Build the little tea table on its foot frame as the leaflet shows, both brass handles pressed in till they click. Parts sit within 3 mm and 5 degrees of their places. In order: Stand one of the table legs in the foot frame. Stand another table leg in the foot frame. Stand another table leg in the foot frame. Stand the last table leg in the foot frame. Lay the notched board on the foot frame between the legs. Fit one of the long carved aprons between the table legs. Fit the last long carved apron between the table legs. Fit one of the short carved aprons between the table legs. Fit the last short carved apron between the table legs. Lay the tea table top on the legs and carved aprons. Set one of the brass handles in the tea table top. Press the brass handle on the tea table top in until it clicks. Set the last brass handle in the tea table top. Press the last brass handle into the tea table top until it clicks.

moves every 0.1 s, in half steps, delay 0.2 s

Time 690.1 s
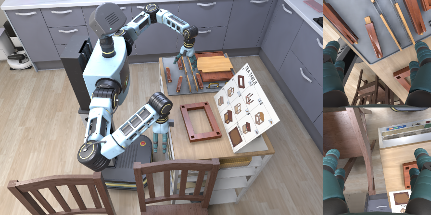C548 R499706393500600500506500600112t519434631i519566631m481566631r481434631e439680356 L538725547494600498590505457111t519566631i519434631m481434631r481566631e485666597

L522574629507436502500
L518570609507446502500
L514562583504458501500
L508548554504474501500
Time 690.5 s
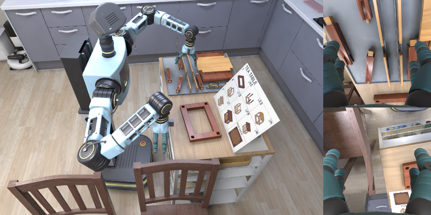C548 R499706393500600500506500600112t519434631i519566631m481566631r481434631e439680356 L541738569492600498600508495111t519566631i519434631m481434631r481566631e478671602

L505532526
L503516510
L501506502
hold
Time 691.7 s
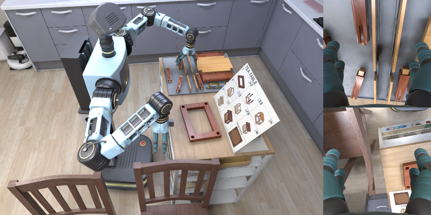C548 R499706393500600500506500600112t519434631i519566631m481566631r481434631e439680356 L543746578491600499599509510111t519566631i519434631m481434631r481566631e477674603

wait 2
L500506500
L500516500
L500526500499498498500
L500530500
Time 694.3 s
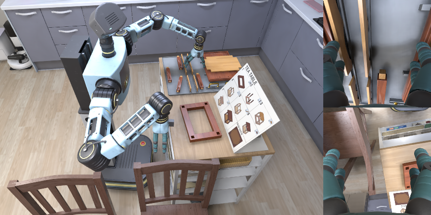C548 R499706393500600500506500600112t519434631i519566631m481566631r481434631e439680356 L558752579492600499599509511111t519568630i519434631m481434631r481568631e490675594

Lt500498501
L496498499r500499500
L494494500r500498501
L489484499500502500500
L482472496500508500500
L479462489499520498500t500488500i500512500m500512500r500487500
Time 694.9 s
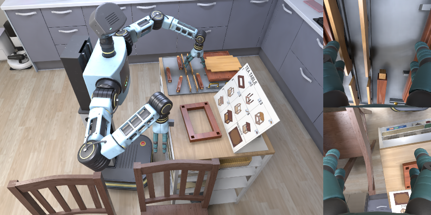C548 R499706393500600500506500600112t519434631i519566631m481566631r481434631e439680356 L558752579492600499599508511111t519566631i519434631m481434631r481567630e490675594

L475458482499538496500
L472460474499558496500t500490500i500511500m500511500r500489500
L471464468497576495500t500490499i500510499m500510499r500489499
L471468462497586495500t500490500i500511500m500511500r500488500
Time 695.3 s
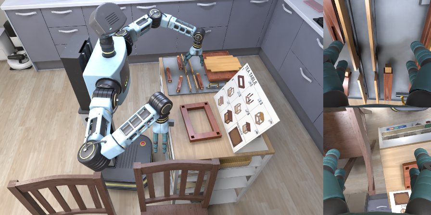C548 R499706393500600500506500600112t519434631i519566631m481566631r481434631e439680356 L555746578493600500600507501099t519557632i519442632m481442632r481558631e487673597

L473472460498592494500t500489500i500511500m500511500r500488500
L470478458500594494500t500489500i500512500m500512500r500488500
L470484456500596494500t500489500i500511500m500511500r500488500e487492507
L469490454501596496500t500489500i500511500m500511500r500488500
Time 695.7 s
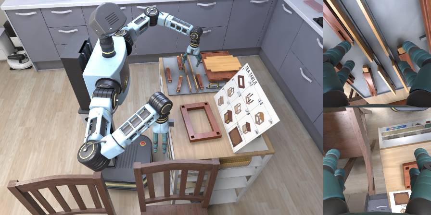C548 R499706393500600500506500600112t519434631i519566631m481566631r481434631e439680356 L551741572496600501590504456075t519546631i519454631m481454631r481545631e482672599

L469496454503596495500t500488500i500512500m500512500r500488500
L467498455503596497500t500489500i500512500m500512500r500489500
L467498455505596497500t500494499i500508499m500508499r500492499
L467498453505596497500t500479493i500531489m500531489r500469489
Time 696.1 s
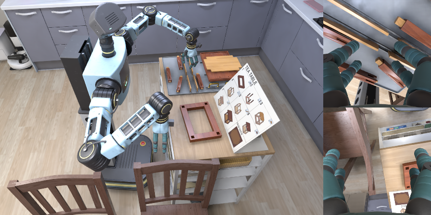C548 R499706393500600500506500600112t519434631i519566631m481566631r481434631e439680356 L546739565501600503552502415049t519532632i519466631m481466631r481532631e480671601

L469498452507596496500t500492498i500511497m500511497r500490497
L467500453508596498500t500481494i500527489m500527489r500474489e503496497
L467500453510596497500t500509503i500488504m500488504r500514504e503492497
L467500455510594499500i500486505m500486505r500515505e507488494
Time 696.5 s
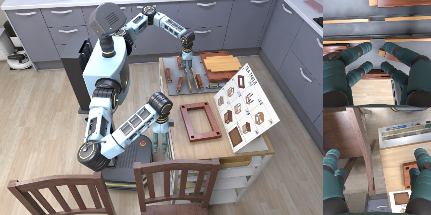C548 R499706393500600500506500600112t519434631i519566631m481566631r481434631e439680356 L541739557506600505499505400010t519515628i519488627m481488627r481511626e479672602

L469500454510594499500t500513504r500517506
L469502454512594499500
L469506454514596498500
L468512457515596500500
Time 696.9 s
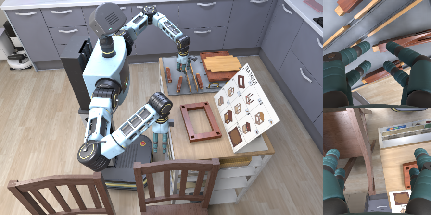C548 R499706393500600500506500600112t519434631i519566631m481566631r481434631e439680356 L536739549510599507446511417026t519522631i519480630m481479630r481521630e480670601

L470516458517594502500
L471522460517592502500
L473526460517590502500e526492481
L476530465515582502500e526496481
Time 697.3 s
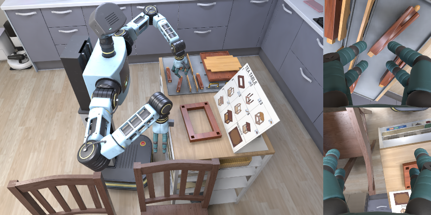C548 R499706393500600500506500600112t519434631i519566631m481566631r481434631e439680356 L531740541515598509410517459031t519524631i519476631m481476631r481524631e482670599

L482530472513566501500
L489530482508546500500
L494526491504526501500
L497518497502514499500
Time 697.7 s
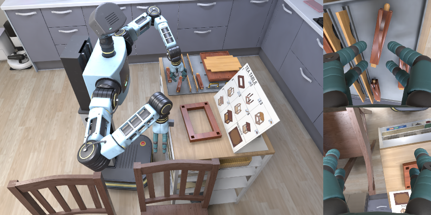C548 R499706393500600500506500600112t519434631i519566631m481566631r481434631e439680356 L528745535519598510402518507031t519524631i519476631m481476631r481524631e487670596

hold
hold
hold
hold
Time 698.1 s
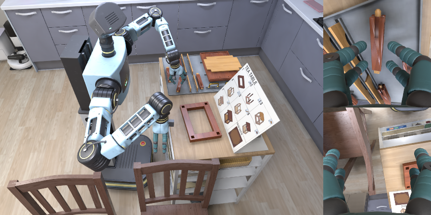C548 R499706393500600500506500600112t519434631i519566631m481566631r481434631e439680356 L527749534520597510404518520031t519524631i519476631m481476631r481524631e488671595

hold
L499506504
L502512506
L504524507
L504532509501498502500
L504536509
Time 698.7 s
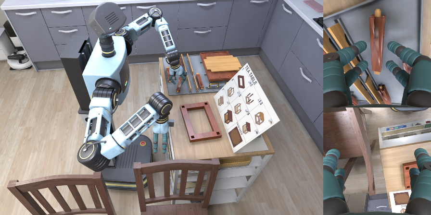C548 R499706393500600500506500600112t519434631i519566631m481566631r481434631e439680356 L527750534520597510404518520031t519524631i519476631m481476631r481524631e488671595

L504532507t500495500i500505500m500505500r500495500
L503526505
L503518503t500495500i500505500m500505500r500495500
Lt500495500i500505500m500505500r500495500
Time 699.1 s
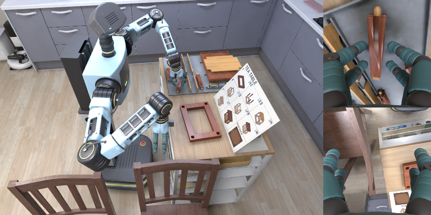C548 R499706393500600500506500600112t519434631i519566631m481566631r481434631e439680356 L528755535519598510403517519030t519523631i519477631m481477631r481523631e489673595

Lt500499500i500502500m500500499r500495500
Lt500495499i500507498m500507498r500493498
Lt500486494i500522490m500523490r500479490
Lt500477488i500535480m500536481r500467481
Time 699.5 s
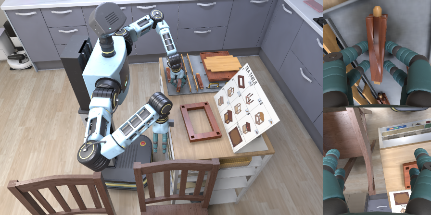C548 R499706393500600500506500600112t519434631i519566631m481566631r481434631e439680356 L529758536519598510403517519021t519518631i519481632m481480631r481518631e490674594

Lt500475487i500538477m500538477r500464478
Lm500537478
Lt500477488
L496492499
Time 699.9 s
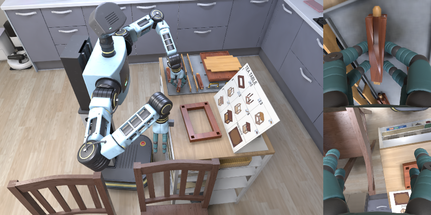C548 R499706393500600500506500600112t519434631i519566631m481566631r481434631e439680356 L529758536519598510403517519017t519516630i519482631m481482631r481516631e490674594

L495484497
L491464490496500499500
L488446476489498497500
L481422453480496493500
L475406430469492492500e482474511
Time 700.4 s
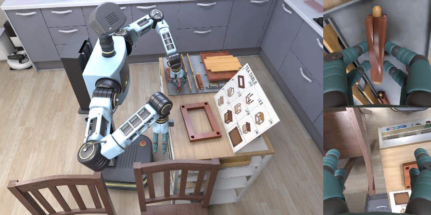C548 R499706393500600500506500600112t519434631i519566631m481566631r481434631e439680356 L529756535519598510403517519017t519516630i519483631m481482631r481516631e489673595

L473394406458490488500e486474508
L471390390449486489500e492474500
L480396379443486488500e501480496
L493410372440486491500e516484481
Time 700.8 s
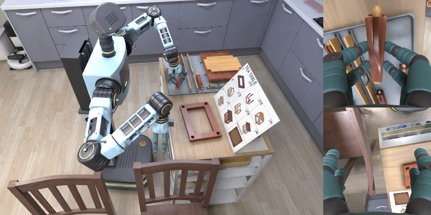C548 R499706393500600500506500600112t519434631i519566631m481566631r481434631e439680356 L525741524524597495404524512017t519516630i519483631m481482631r481516631e486670596

L516434365438488492500e532492471
L537458358438488494500
L556478353437490496500
L570492349437490496500
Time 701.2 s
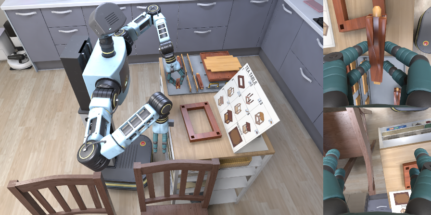C548 R499706393500600500506500600112t519434631i519566631m481566631r481434631e439680356 L524725503531589467405531495017t519516630i519483631m481482631r481516631e488666594

L576498348435492498500
L578502349435494498500
L582504354436496500500
L590510364436496500500e545590412
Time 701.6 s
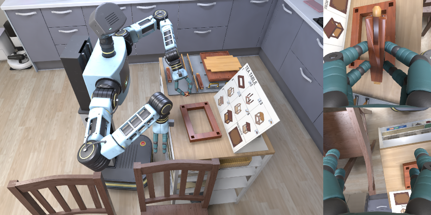C548 R499706393500600500506500600112t519434631i519566631m481566631r481434631e439680356 L535723477536573441407528478017t519516630i519483631m481482631r481516631e499671583

L605518381436498502500e535584412
L620528398437498504500e532558401
L630536420439500506500e532522380
L631542439445500504500
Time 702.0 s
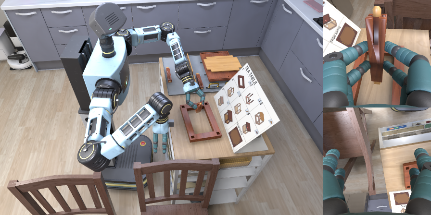C548 R499706393500600500506500600112t519434631i519566631m481566631r481434631e439680356 L551723453536548420407517468017t519516630i519483631m481482631r481516631e508684569

L611538458455500502500
L582534472467500500500
L543528484
L519522495491500498500
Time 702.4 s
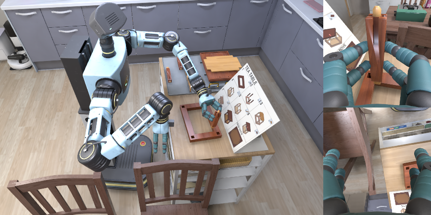C548 R499706393500600500506500600112t519434631i519566631m481566631r481434631e439680356 L572730440534522409406503465017t519516630i519483631m481482631r481516631e513686548

hold
hold
L498502501
hold
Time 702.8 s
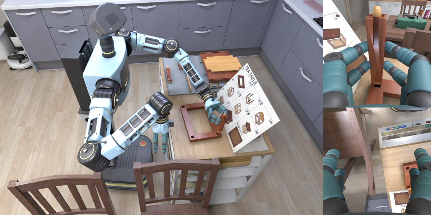C548 R499706393500600500506500600112t519434631i519566631m481566631r481434631e439680356 L578733438534515407406500466017t519516630i519483631m481482631r481516631e512690539

hold
L497498503
L497500503
L495502503500504500500
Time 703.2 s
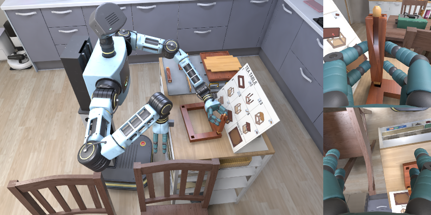C548 R499706393500600500506500600112t519434631i519566631m481566631r481434631e439680356 L578734438534514407406500466017t519516630i519483631m481482631r481516631e512691538

L494508502499506498500
L494512502499506498500
L496514501499504498500
L497514503
L497510503
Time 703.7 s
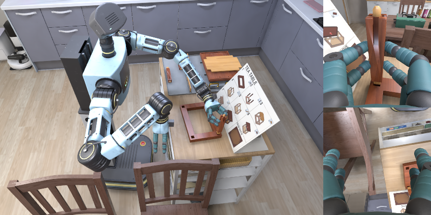C548 R499706393500600500506500600112t519434631i519566631m481566631r481434631e439680356 L577735438532514406405500468017t519516630i519483631m481482631r481516631e512691537

L497506503t500478490i500537477r500465478
hold
hold
hold
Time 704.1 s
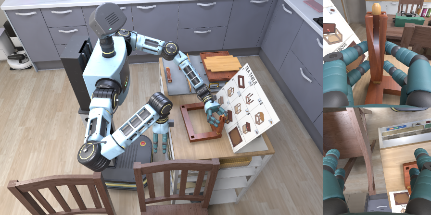C548 R499706393500600500506500600112t519434631i519566631m481566631r481434631e439680356 L577738438531514406405501469017t519516630i519482631m481483631r481516631e511693536

L499498502
hold
L499500502500502500500
L499504502502504499500
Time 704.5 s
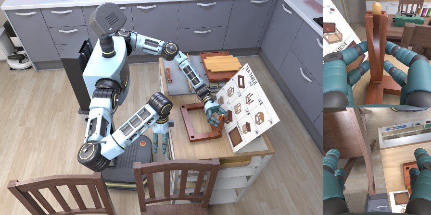C548 R499706393500600500506500600112t519434631i519566631m481566631r481434631e439680356 L577738438531514406405501469017t519516630i519482631m481483631r481516631e511693536

L501512502502508499500
L500520500504510501500
L502524499504514501500
L502526499504516501500
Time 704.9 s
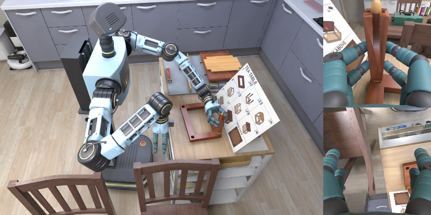C548 R499706393500600500506500600112t519434631i519566631m481566631r481434631e439680356 L578739438528515405404501472017t519516630i519482631m481483631r481516631e511693534

L500528500504514501500
L499528498504512501500e451566424
L498522499e454562436
L495516497504504501500t500477488i500536478e466544457
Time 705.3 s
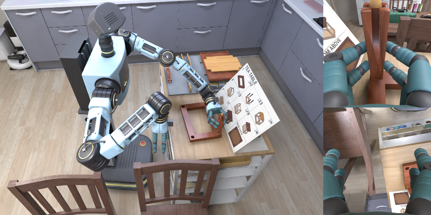C548 R498706393500600500506500600112t519434631i519566631m481566631r481434631e439680356 L578742438520517403402501480017t519516630i519482631m481483631r481516631e508698525

hold
L496514501
hold
hold
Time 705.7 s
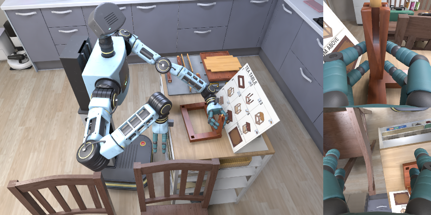C548 R499706393500600500506500600112t519434631i519566631m481566631r481434631e439679356 L578743437517518403402501482017t519516630i519482631m481483631r481516631e502705517

hold
L496512501e509492510
L499508502e516482521
L499506502e522474529
L497502503
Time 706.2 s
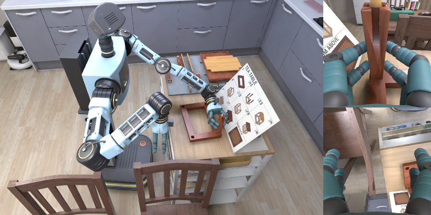C548 R499706393500600500506500600112t519434631i519566631m481566631r481434631e439679356 L578743437518518403402501482017t519516630i519482631m481483631r481516631e502706517

L496500501
hold
hold
hold
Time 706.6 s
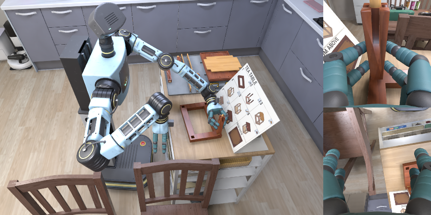C548 R499706393500600500506500600112t519434631i519566631m481566631r481434631e439679356 L578743437517519403402501482017t519516630i519482631m481483630r481516631e506701522

hold
R499498502 L497500503e503500503
Re500496500 Le510498514
Re500496500 Le516496523
Re500498500 Le520496528
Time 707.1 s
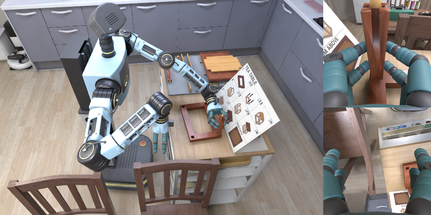C548 R499706393500600500506500600112t519434631i519566631m481566631r481434631e439680356 L578743437517519403402500482017t519516630i519482631m481483630r481516631e506700522

Re499498502 Le518500528
Re499500504 Le515504527
Re499500504 Le512508524
Re499502504 Le511508520
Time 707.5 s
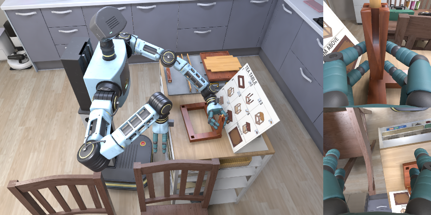C548 R499706393500600500506500600112t519434631i519566631m481566631r481434631e439679356 L578743437517519403402500482017t519516630i519482631m481483631r481516631e509699527

Re498502507 Le508510514
L497502503
R499500502e499502504 Le503508503
hold
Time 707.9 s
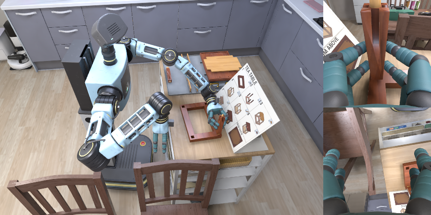C548 R499706393500600500506500600112t519434631i519566631m481566631r481434631e439680357 L578743437517519403402500482017t519516630i519482631m481483631r481516631e511700531

hold
hold
hold
L498502501502500499500
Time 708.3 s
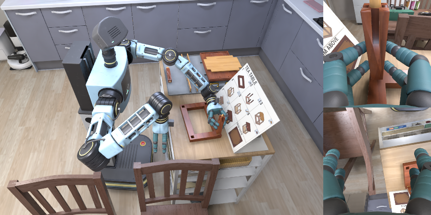C548 R499706393500600500506500600112t519434631i519566631m481566631r481434631e438680357 L578743437517519403402500483017t519516630i519482631m481483631r481516631e512700532

L498502499506500498500
L497500497510500499500
L498500494512500499500
L497500495513500501500
L497500495510500499500
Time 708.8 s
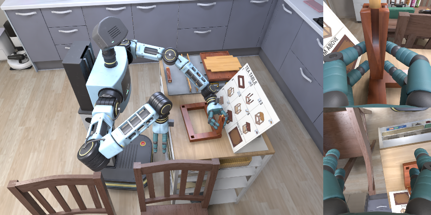C548 R499706393500600500506500600112t519434631i519566631m481566631r481434631e438680357 L578742437517521404402501483017t519516630i519482631m481483631r481516631e512699531

hold
hold
hold
L498506501
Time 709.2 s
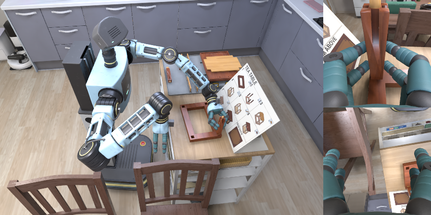C548 R499706393500600500506500600112t519434631i519566631m481566631r481434631e438680357 L578742436517527405402502483017t519516630i519482631m481483631r481516631e512696530

L498510501502500501500
L498520501
L498528499504498501500
L498534501
L498532501
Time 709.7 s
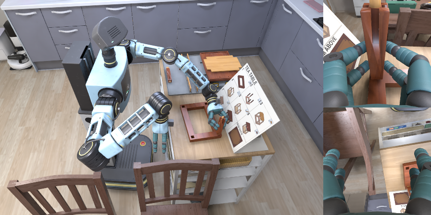C548 R499706393500600500506500600112t519434631i519566631m481566631r481434631e438680357 L578743436517528405402502483017t519516630i519482631m481483631r481516631e512697529

hold
hold
hold
L498516501
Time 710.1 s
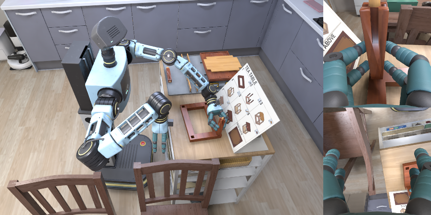C548 R498706393500600500506500600112t519434631i519566631m481566631r481434631e439680357 L578744435518528406402503482017t519515629i519482631m481483631r481516631e511698528

L498508501t499483492i500529485m500529485r500472485
L498504501t500494498i500511496m500510496r500490496
L498502501t500501500i500499500m500499500r500501500
L498502501501500502500t500503500i500497500m500497500r500503500
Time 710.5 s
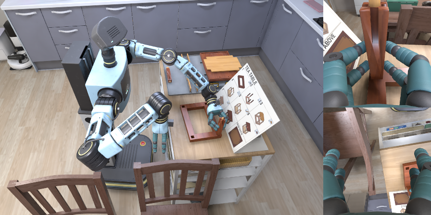C548 R499706393500600500506500600112t519434631i519566631m481566631r481434631e439680357 L578744435518528406402502482017t519516630i519482631m481483631r481516631e511698528

Lt500504500i500495500m500495500r500504500
Lt500503500
hold
Lt500502501m500498500r500503500
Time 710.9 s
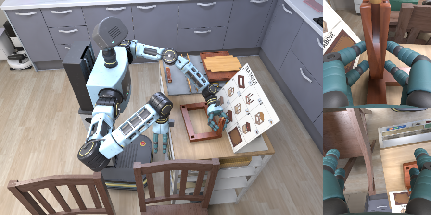C548 R499706393500600500506500600112t519434631i519566631m481566631r481434631e439680357 L578745435518529406402501482025t520520630i519478631m481479631r481520631e512697528

L497498503t499503501r500503500
Lt499503501
hold
L495500505i500499500m500499500
Lt500501500
hold
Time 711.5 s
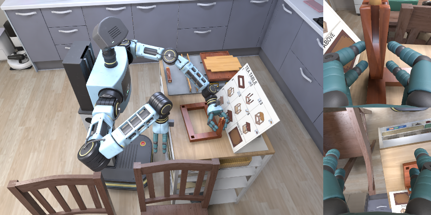C548 R499706393500600500506500600112t519434631i519566631m481566631r481434631e438680357 L578745435518529406402501482031t519523631i519476631m481476631r481524631e512697528

hold
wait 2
L497498505
L495498514
L493498527500498500500
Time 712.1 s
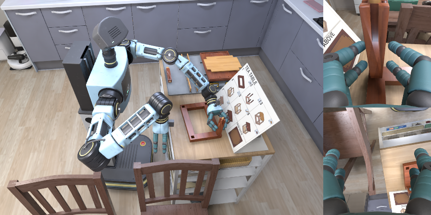C548 R499706393500600500506500600112t519434631i519566631m481566631r481434631e438680357 L578745436518529406402502482033t519524631i519475631m481475631r481524631e512697529

L492494548499494502500
L491490567500484508500
L491482585498468517500t500493499i500510498m500510498r500490498
L491474598498452525500t500498500i500503500m500503500r500498500
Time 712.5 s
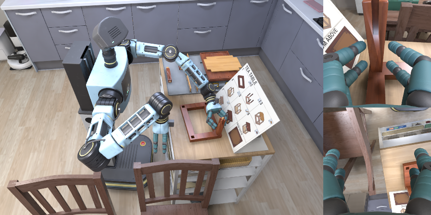C548 R499706393500600500506500600112t519434631i519566631m481566631r481434631e438680357 L577745440520529406402501480033t519524631i519475631m481475631r481524631e513695534

L488468604497438534500t500491497i500515496m500514496r500486496
L485464607498430540500t500501501i500498501m500498501r500503501e458582662
L484462620502428541500t500502501e447604642
L488460636507428535500e443576614
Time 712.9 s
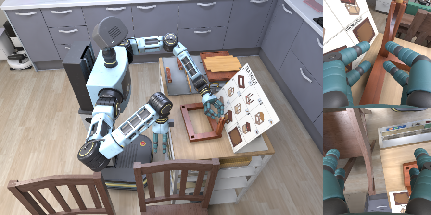C548 R499706393500600500506500600112t519434631i519566631m481566631r481434631e438680357 L577741456541532415413486452018t519518629i519484629m481484629r481516629e512691555

L485458649512432528500
L478462653519438524500
L471468655524448521500
L465472656532458518500
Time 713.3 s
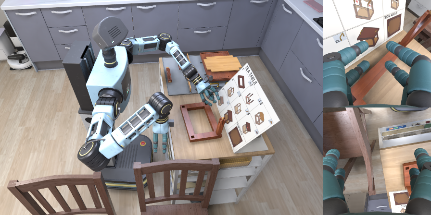C548 R499706393500600500506500600112t519434631i519566631m481566631r481434631e438681357 L574735479563546438443474422026t519522631i519479631m481479631r481522631e503704577

L460476655538466517500
L458478654541476516500
L454480653547486514500e439458558
Re500498500 L451484652552494515500e433462553
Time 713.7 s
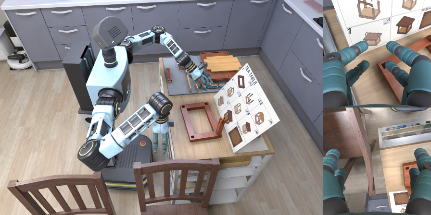C548 R499706393500600500506500600112t519434631i519566631m481566631r481434631e438680357 L569731506570562464466485407027t519522631i519478631m481479631r481522631e493699591

L447486653555504519500e428470550
L445490651557512520500e427480544
L440496650560524523500e422486541
L437502647560534525500
